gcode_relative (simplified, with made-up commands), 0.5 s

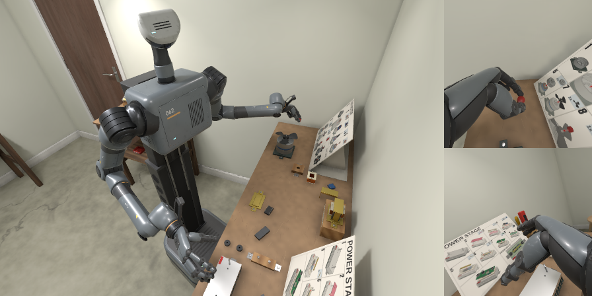R 463 -240 211, 77 50 -39, 61 -76 22, 96, tips 17 -13 122, 29 106 123, 6 107 125, -18 107 121. L 265 715 155, 63 15 -76, 41 -90 16, 4, tips 17 -32 123, 25 -61 125, 6 -44 65, -13 -42 58. Base. Camera 746 -434 897, -56 55 -62, 74 67 -7

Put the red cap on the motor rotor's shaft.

T2 G91 G1 X-13.8 Y-82.2 Z2.7 A0.3 B-0.3 C7.6 S0.0
T2 M100 (thumb) 1.3 -4.5 -1.2
T2 M100 (index) 0.0 3.4 -1.9
T2 M100 (middle) 0.0 -0.7 -1.2
